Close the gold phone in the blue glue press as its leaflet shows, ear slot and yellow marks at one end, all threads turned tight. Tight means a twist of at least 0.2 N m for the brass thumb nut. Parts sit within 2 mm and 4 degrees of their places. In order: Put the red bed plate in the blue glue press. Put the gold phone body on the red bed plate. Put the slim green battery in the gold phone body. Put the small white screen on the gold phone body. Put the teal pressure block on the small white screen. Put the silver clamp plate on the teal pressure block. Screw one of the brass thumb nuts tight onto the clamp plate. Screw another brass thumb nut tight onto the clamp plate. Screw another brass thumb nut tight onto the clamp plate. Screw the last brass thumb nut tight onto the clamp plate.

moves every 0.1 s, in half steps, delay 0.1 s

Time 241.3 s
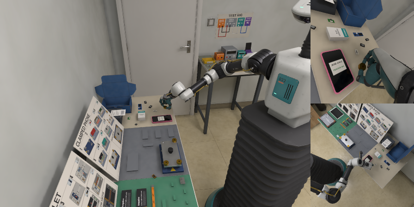C533 R506695533500600501426499567012t518528607i517565608m506545563r490542556l478542551e600631543

R491492400498446501500
R493494399500444500500
R493494399499444498500
R493494399499444498500
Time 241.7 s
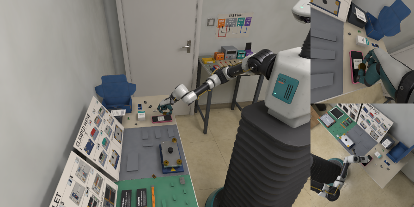C533 R505694516500600501408499539012t518528607i517565608m506545563r490542556l478542551e602637539

R492494397500444500500
R491494400500444500500
R491494400500444500500
R491492400500444500500
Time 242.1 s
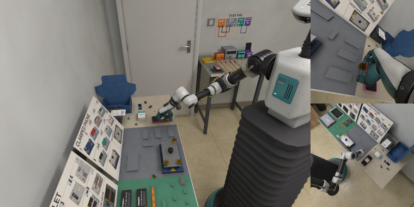C533 R503694497500600501400500502012t518528607i517565608m506545563r490542556l478542551e601648529

R493494399498444501500
R493494399498444501500t499505498r500501499
R493494399500444500500
R493492399500444500500
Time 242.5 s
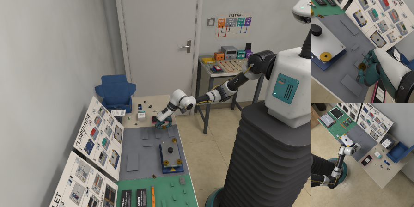C533 R501693475499600500408500461012t517528607i517565608m506545563r490543556l478542551e596659511

R494492403500446500500
R494494416500452500500
R496494430500460500500
R497498447500472500500
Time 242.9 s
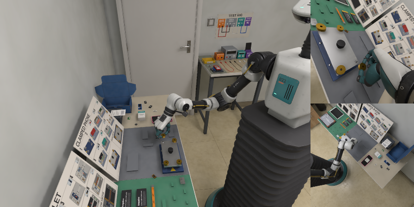C533 R499692457500600501427500432012t517528607i517565608m506545563r490543556l478542551e589662496

R500504469500484500500
R501510486500492500500
hold
hold
